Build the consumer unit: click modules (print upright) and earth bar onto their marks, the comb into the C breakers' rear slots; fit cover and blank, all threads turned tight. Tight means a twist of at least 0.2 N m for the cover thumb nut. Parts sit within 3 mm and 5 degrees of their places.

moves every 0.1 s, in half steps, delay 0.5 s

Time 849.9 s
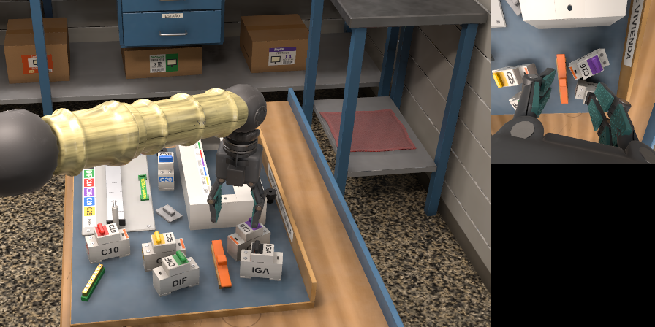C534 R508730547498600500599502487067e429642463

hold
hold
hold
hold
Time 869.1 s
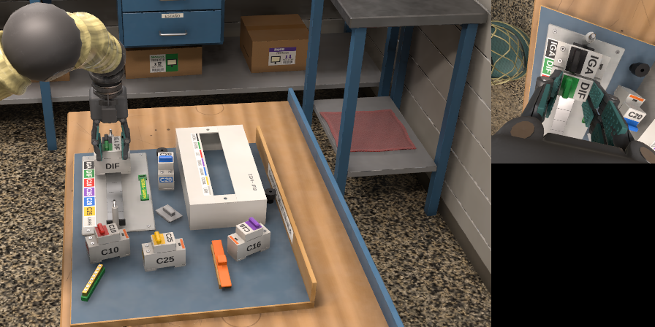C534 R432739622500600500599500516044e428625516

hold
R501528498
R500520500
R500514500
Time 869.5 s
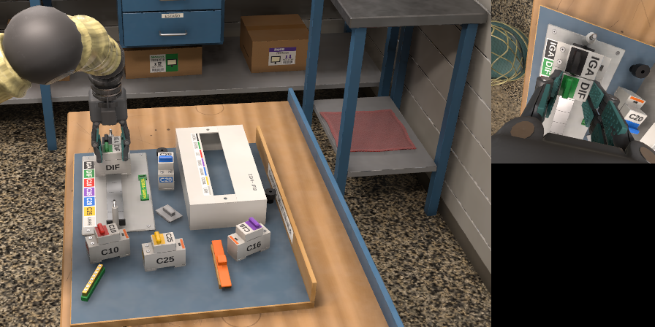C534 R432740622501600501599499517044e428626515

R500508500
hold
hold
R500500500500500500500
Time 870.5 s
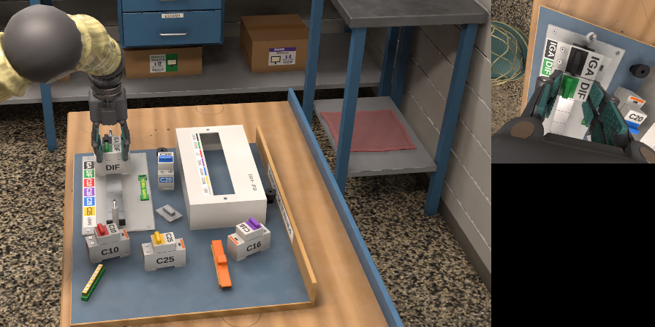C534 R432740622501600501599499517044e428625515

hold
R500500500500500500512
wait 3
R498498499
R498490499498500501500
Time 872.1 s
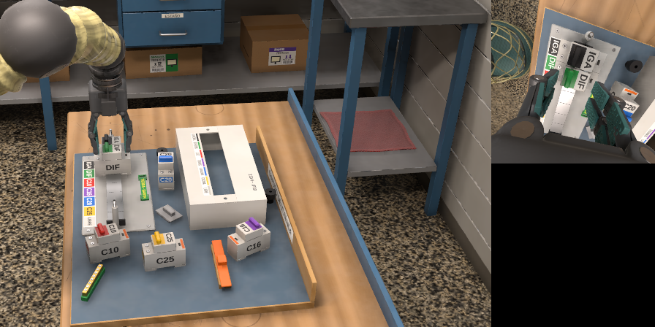C534 R432731619500600500598500518063e426621509

R512500385498490501500e485516385
R514500385498490501500e479520385
R512500386498490501500e474526386
R512502391498490499500e470530386
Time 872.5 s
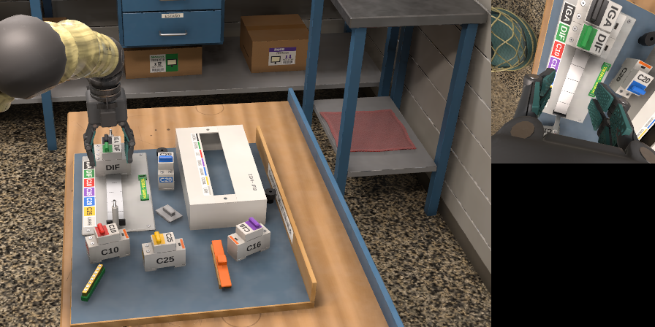C534 R435730598500600501597499524066e425622486

R511506401498492499500e471530401
R508510419498494501500e476530422
R506510445498494501500
R505510470
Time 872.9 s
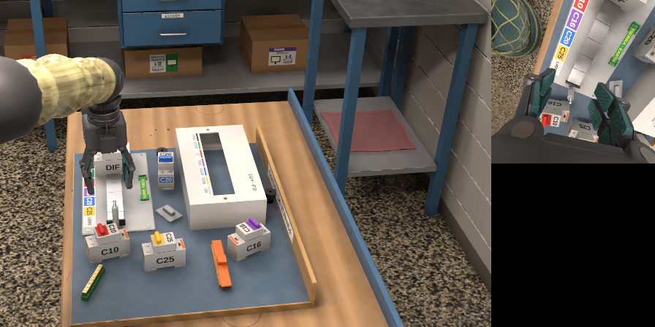C534 R438730572500600501595500532066e420627460

R502504488
hold
hold
hold
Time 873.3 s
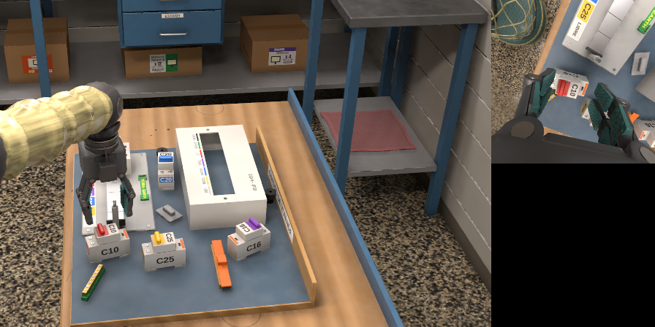C534 R440732552500600501593500537066e415633441

hold
hold
R499500502
hold
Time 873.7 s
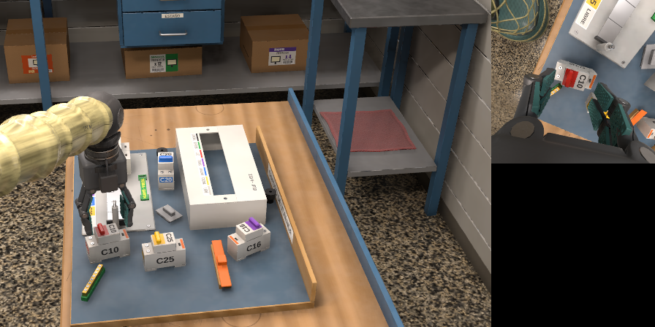C534 R440733549500600500592500538066e414634440

hold
R499500502
R499508502
R499518502
R499530502
R498538501
R498532501
R500518500
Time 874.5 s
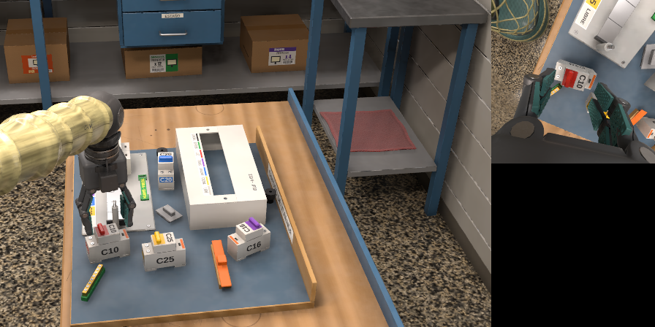C534 R440733550500600500592500538066e415634440

R500506500
hold
R498500501501500498469
hold
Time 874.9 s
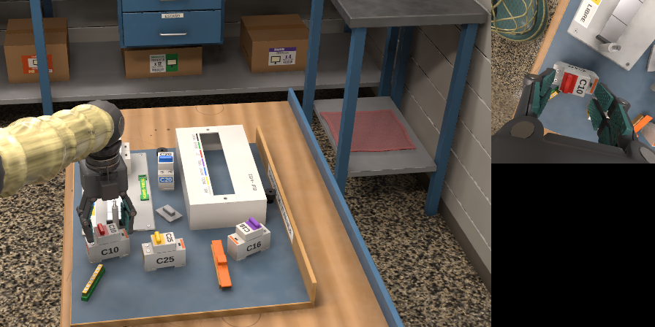C534 R440740550500600500592501538066e417635443

hold
hold
hold
hold
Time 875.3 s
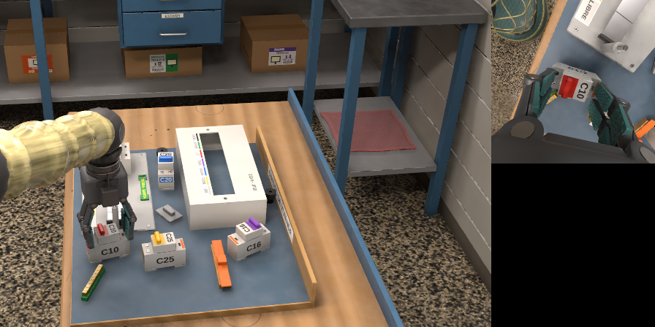C534 R440742550500600500592500538063e417635443

R500486500e498504493
R499468502
R499444502
R498422508500502500500e481476492
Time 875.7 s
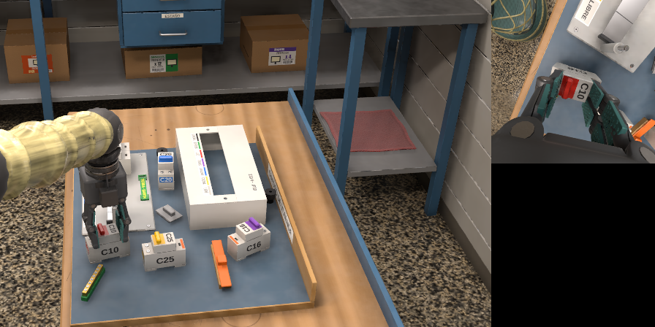C534 R440742550501600500592500538044e417635443

R496416528500504500500e488468511
R494424553500504500500e499458539
R492448581500508500500e513452575
R490470601500510500500e522454599
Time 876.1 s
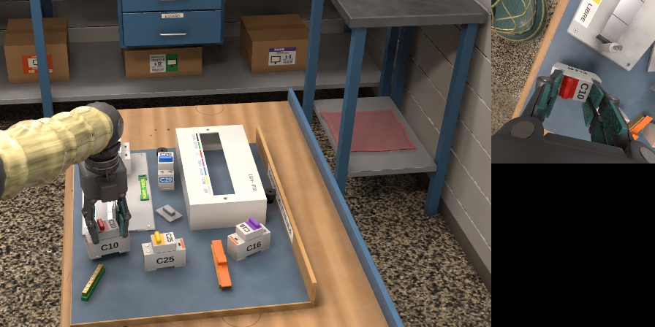C534 R440735550501600500592499538044e415634441

R489486612500510500500e526460613
R488496614500512500500e524470614
R488502614502512501500e521476615
R487508613502512501500e520484615
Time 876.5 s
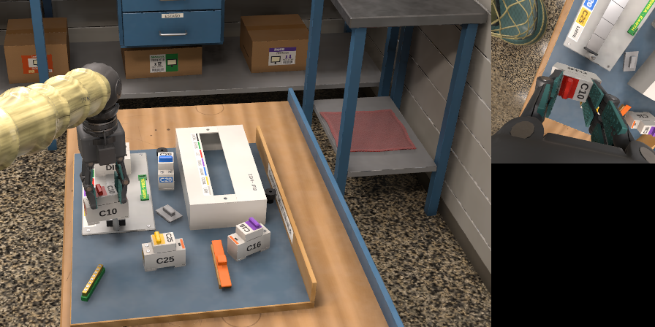C534 R439720561500600500594500534044e415625449

R487526611502510499500e520494615
R489546603502510499500e520506613
R492560581502508499500e519518596
R495562557502506499500e518524570
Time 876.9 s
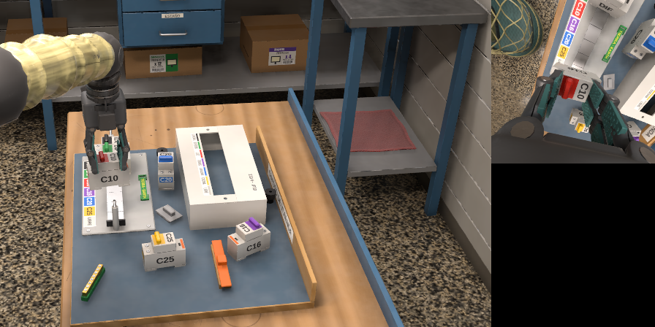C534 R436718585500600499597500526044e420618475

R497548530
R498528512
R499514502
hold
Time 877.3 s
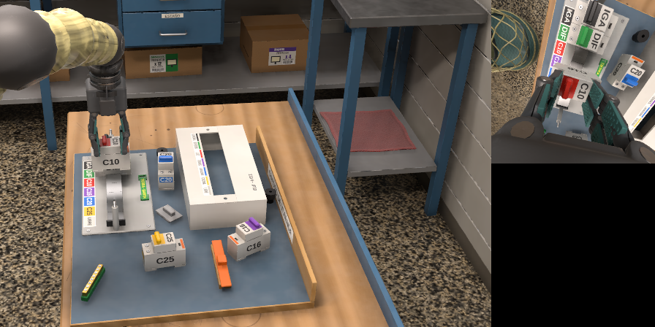C534 R434729609500600499598500518044e424618499

hold
hold
hold
hold
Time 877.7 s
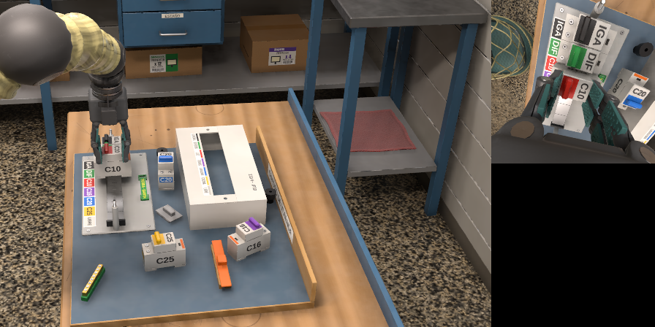C534 R434734612500600500598500517044e426621505

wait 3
R498506501500502500500
R496512505
R498514508
R498514506
R498514501
R498512499
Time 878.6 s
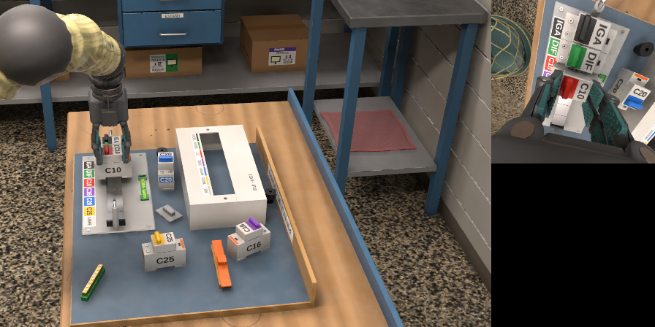C534 R433736612500600500599500517044e426621506

R500514500
R500518500
R500528500e508518507
R500536500
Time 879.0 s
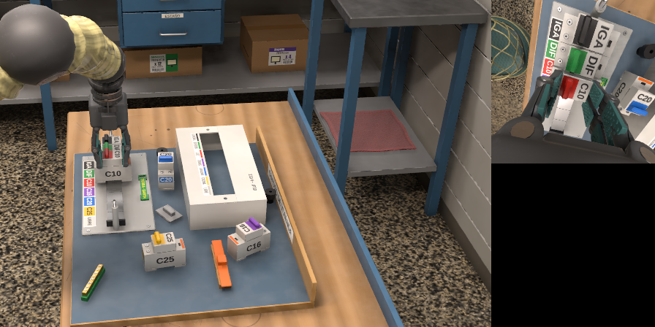C534 R433739613500600500599500517044e427622508

R501538498
R499534498
R499528498
R498520499
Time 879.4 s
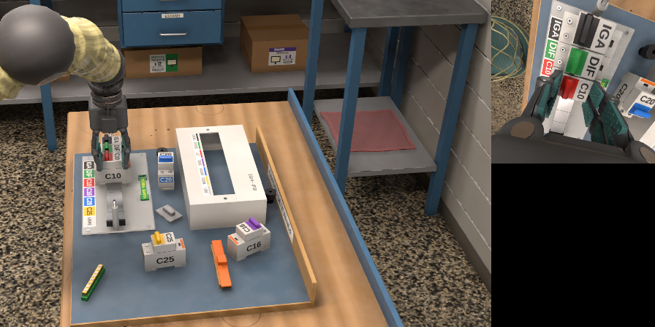C534 R433739613501600501599499517044e427623508

R498512499
R498508499
R498506499
hold
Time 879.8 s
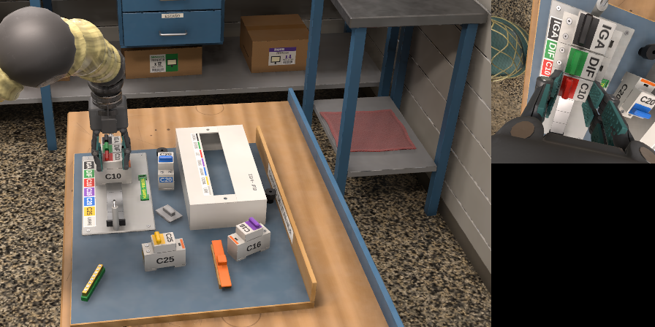C534 R433740613501600501599499516044e427623508

hold
R500498500500500500500
hold
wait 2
R500500500500500500512
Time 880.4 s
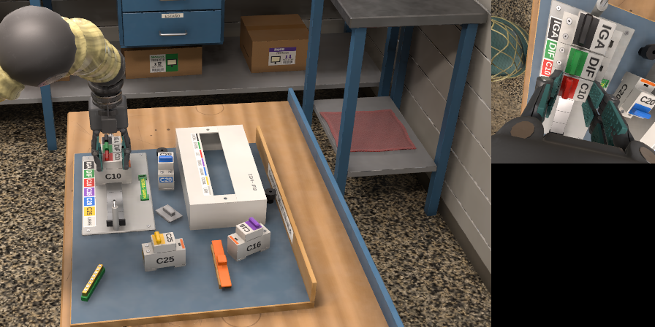C534 R433740613501600501599499516044e427623508

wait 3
R498496501
R498488499499500502500
R501474498
R506460495498504499500
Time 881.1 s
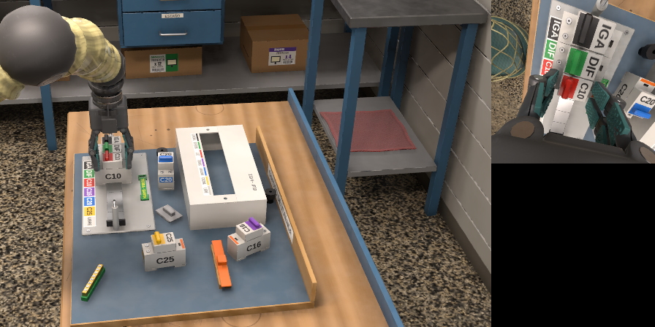C534 R433740613501600501599499516057e427623508

R514456490498516499509e489482482
R529470480500534500500e491488474
R550488467500550500500e494490473
R568496456500566500500e492488472
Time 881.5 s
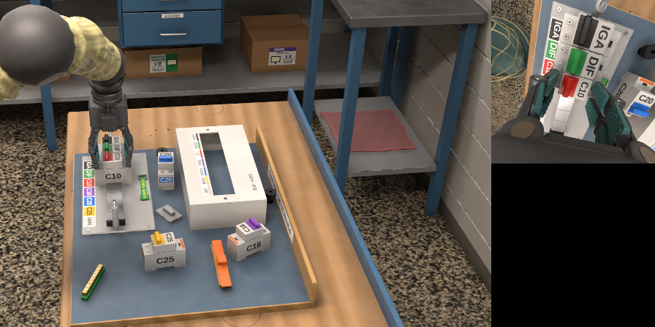C534 R434736612500600500599500516057e426622507

R575500447500578500500e490486472
R578500444501582498500e491488474
R579498445499582498500e492488479
R579500447498580499500
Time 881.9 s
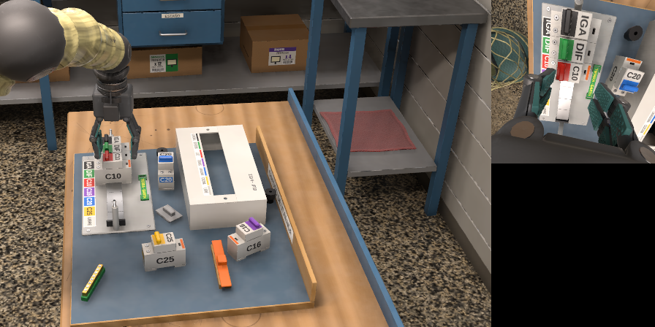C534 R440730608500600500600500492066e424618502

R579500447500580500500
R578498449501580498500e492490491
R579498445499582498500e495494494
R578500444498582499500e496494501
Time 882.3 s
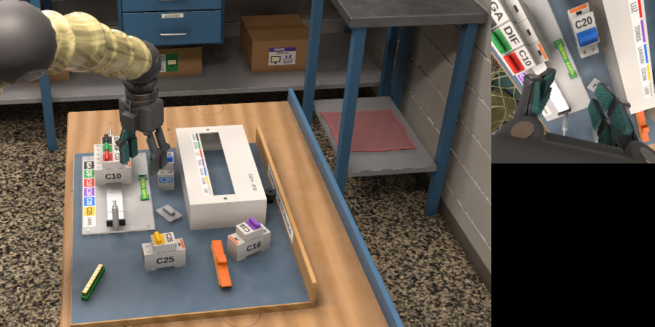C534 R457730596500600500577500437066e422616496

R579500447499582498500e496496505
R579500447499582498500e500498508
R576498448499580498500e501500511
R579498447499580498500e504504514
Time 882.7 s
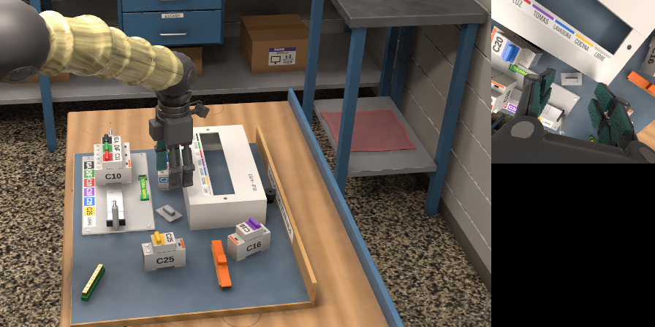C534 R477730582499600500518500402066e421614494

R574502449498576499500
R564508455500568500500
R550512465501554498500
R534510477499536498500
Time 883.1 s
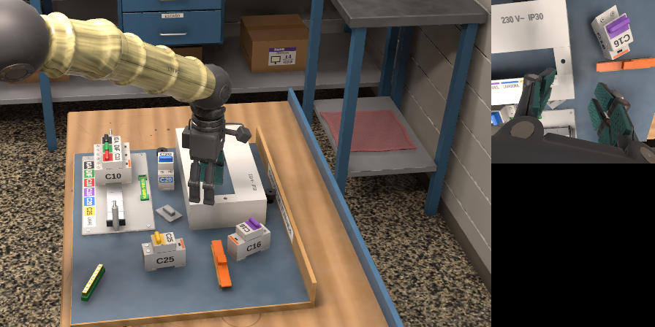C534 R492730572500600500464500407066e421614495

R519506487499520498500
hold
R500500500
hold
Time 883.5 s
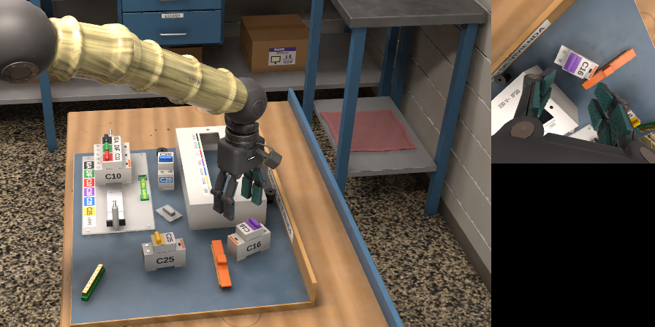C534 R507732562499600501423500437066e423617498

R499500502500500500500
Re504504495
R500506500
R498514499
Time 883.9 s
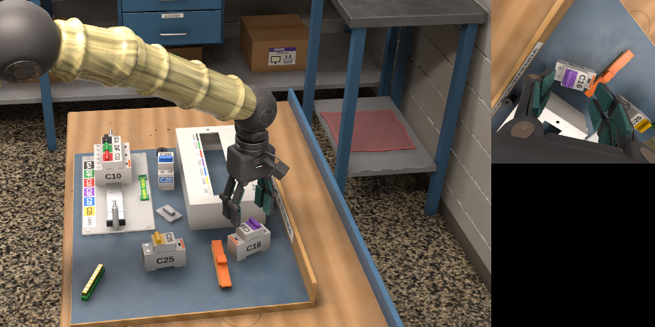C534 R509733560500600500417500444066e423617499

R498526499
R498530499
R498528499
R500522500
R499514502
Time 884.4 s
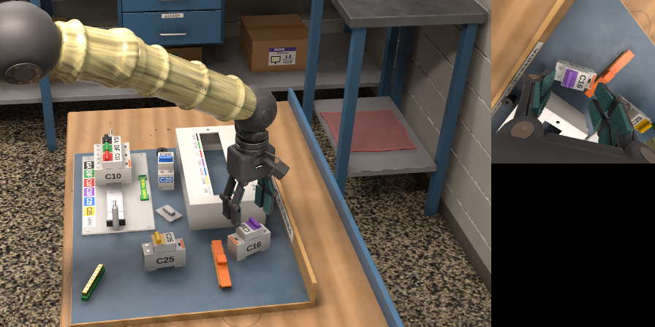C534 R509734560500600500417500444066e424618499

R498508501
hold
hold
R500498500500500500469
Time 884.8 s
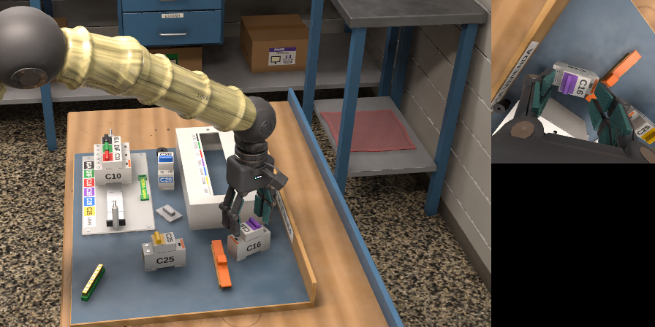C534 R509740560500600500417500444066e426621500

hold
hold
hold
hold
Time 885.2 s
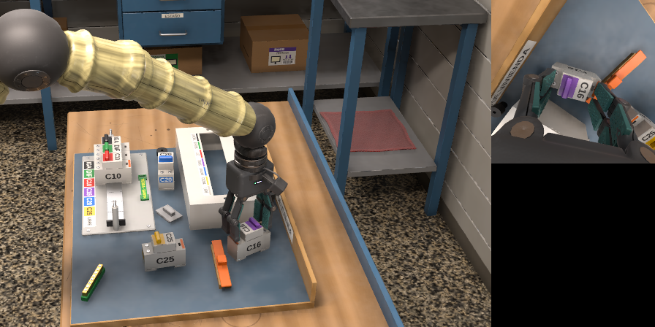C534 R509742560500600500417500444066e426621500

hold
R499486502
R497470503500498500500e492488491
R485442508500486500500e482476482
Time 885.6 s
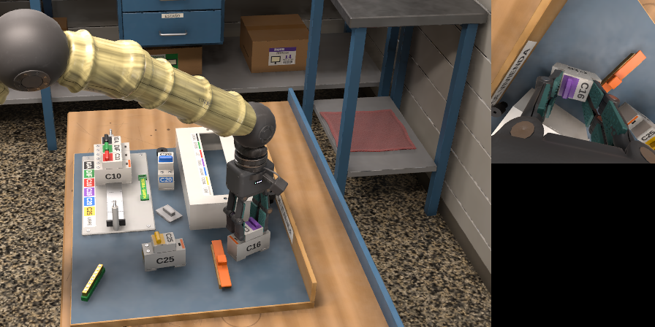C534 R509742560500600500417500444044e426621500

R470422516500472500500e475464478
R452420527500452500500e472460475
R439438536500436500500e475468473
R429464541498424501500e483480474
R424484544499420502500e491490476
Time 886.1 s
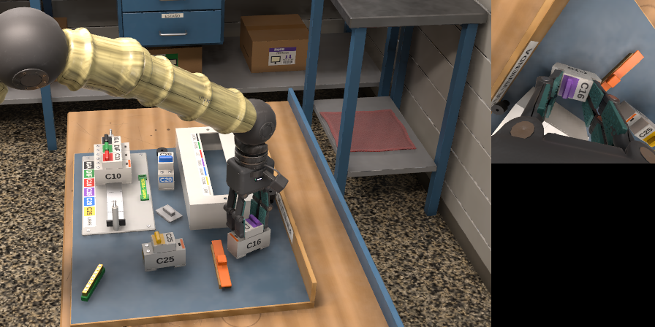C534 R509738560500600500418500442044e424618498

R423494546499420502500e494496479
R422498543499420502500e499502481
R421498545501418502500e501504484
R423498546501420502500e502506488
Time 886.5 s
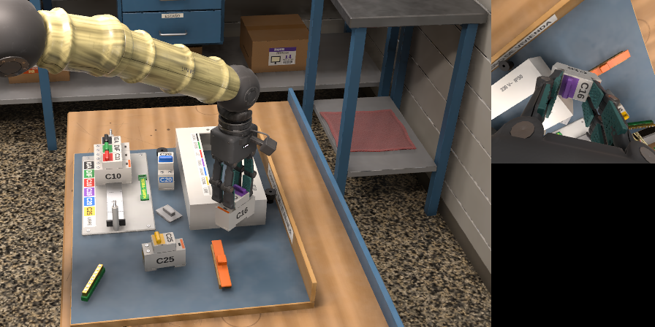C534 R495722568500600500455500411044e418611493

R423500546500420500500e505508491
R421500545500418500500e506508494
R424498544501420502500e507510498
R422498543501420502500e510512503
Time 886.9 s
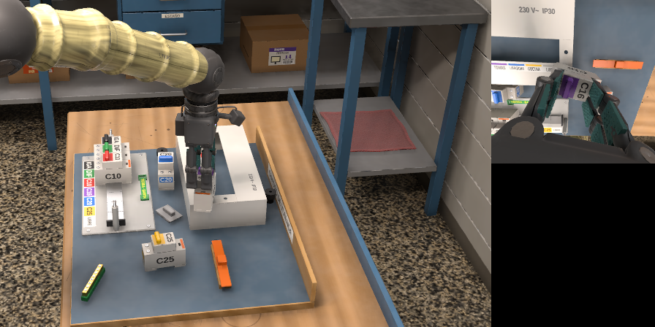C534 R480722576500600499508499400044e418610489

R424498544499420502500e510512507
R424502544499420502500e511514512
R424512544499422502500e514518517
R431524540502428501500e516520522
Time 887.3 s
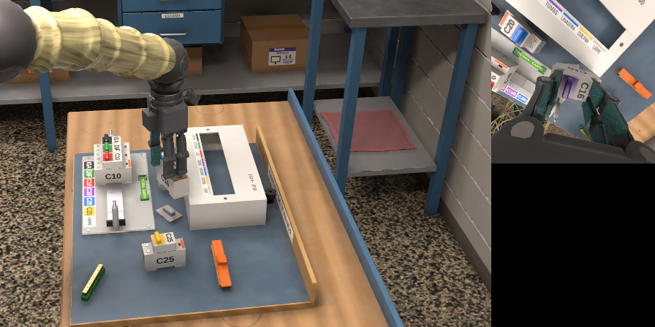C534 R461722588500600500570500429044e419612488

R446542532502444501500e520524525
R459554523500458500500e522528525
R477546514499476502500e517524520
R492528506501490502500
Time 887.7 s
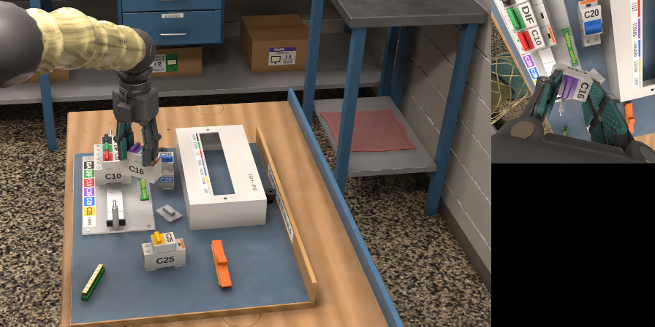C534 R446722596500600499597500475044e421615491

R498510501502498501500
R499502498
hold
hold
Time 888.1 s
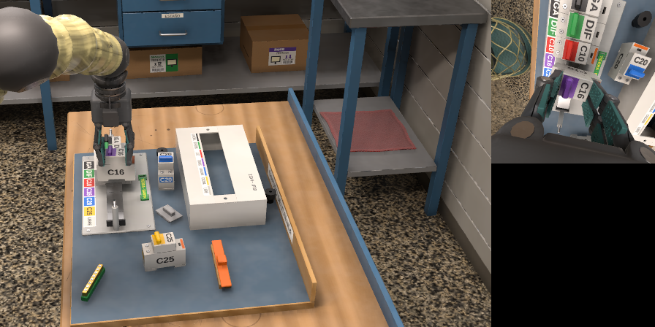C534 R436732602501600499599500515044e425620497

R499504504
R498512508
R498514508
R499514504
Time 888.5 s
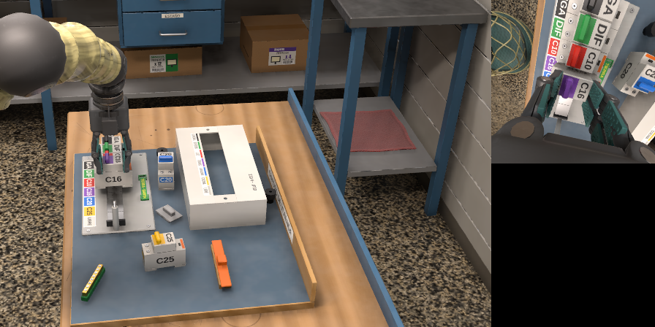C534 R435735602500600500599500517044e425621497

R500514500
R500514500
R499514502
R498520499
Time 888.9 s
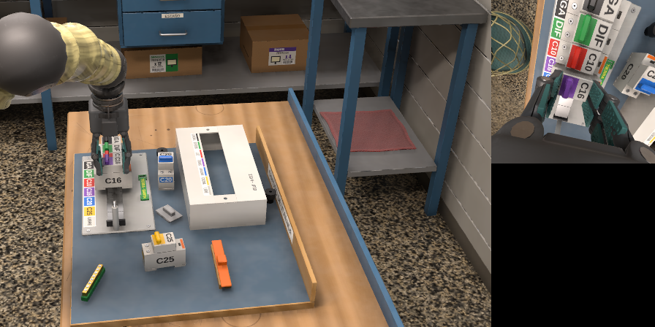C534 R435737603500600500599500517044e426621499

R498530499e510516509
R500538500e512520510
R500538500e509518511
Re507516511
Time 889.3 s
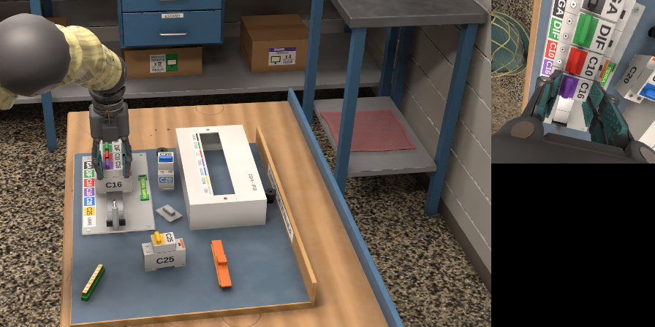C534 R435739604500600500599500517044e426622500

R500528500
R500520500
R500514500
R500508500
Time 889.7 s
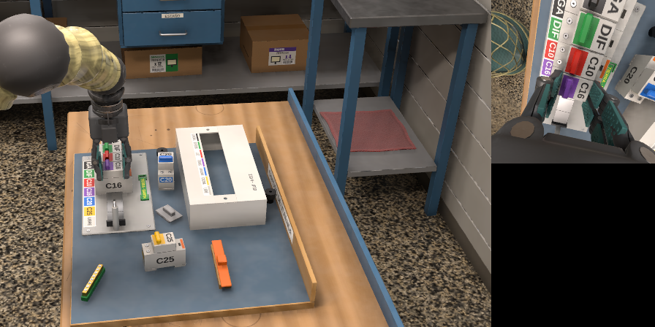C534 R435740604501600501599499516044e427623500

hold
hold
R500500500500500500500
hold
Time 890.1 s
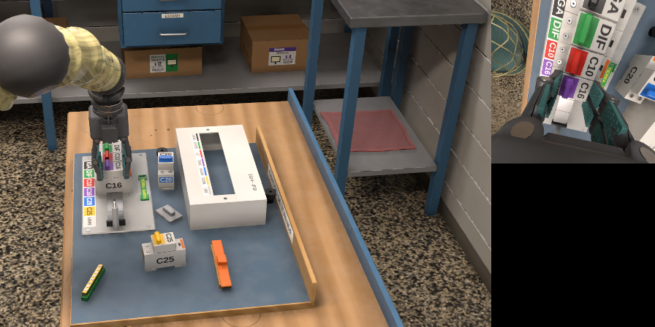C534 R435740604501600501599499516044e427623499

hold
hold
R500498500
hold
hold
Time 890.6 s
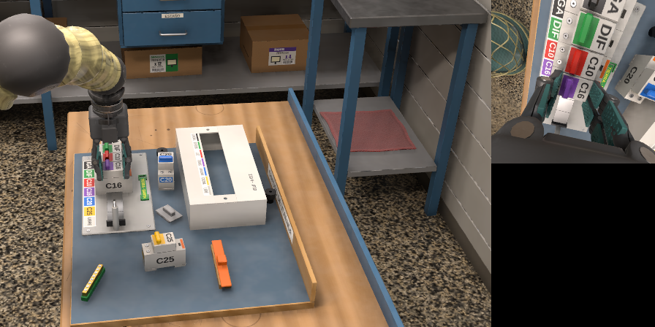C534 R435740604501600501599499516044e426622499

hold
R500500500500500500512
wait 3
R498498501
R498488499498500501500
R500476500498498501500
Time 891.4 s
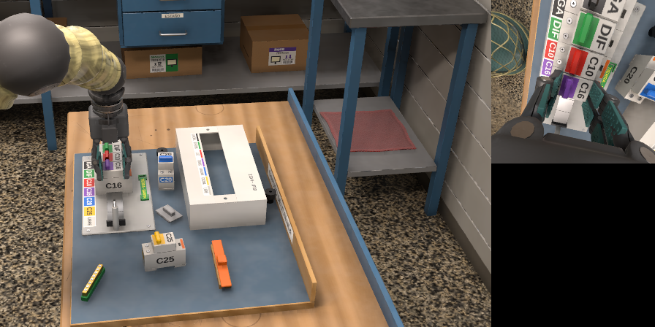C534 R435739604501600501599499516057e426622499

R503458503496494499500
R508448507494486498508e491486502
R521460513487466496500e497496522
R535484517479448494500e502504549
R546496527474434488500e501504567
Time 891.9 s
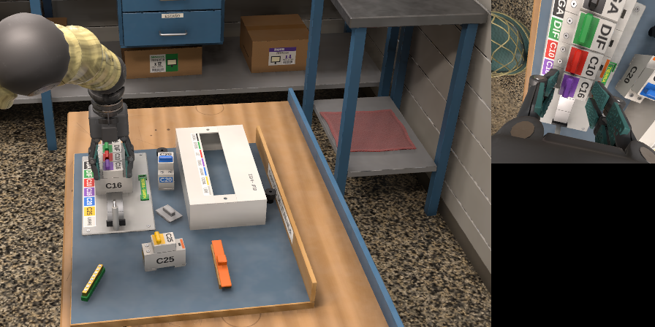C534 R435737604500600500599500517057e426621499

R553498531474424482500e497500570
R554500529475420478500e493496563
R554500529478420475500e489492549
R556500530482420469500e488490532
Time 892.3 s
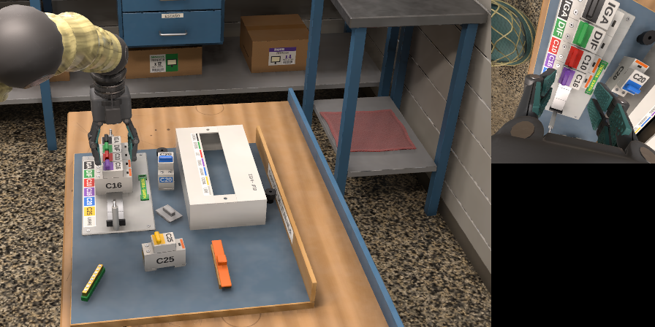C534 R438729605503600493594499535065e425620504

R553498531487422467500e492488514
R546500529494430471500e494490498
R539502524497440474500e500496487
R529506515499456481500
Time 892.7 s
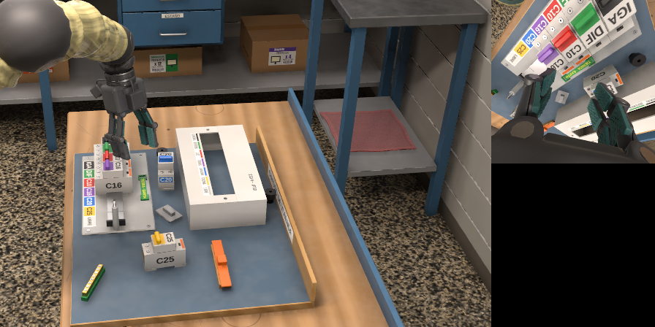C534 R450729611524595482560500580065e424619516

R516508509501474490500
R505506506502488494500
hold
hold
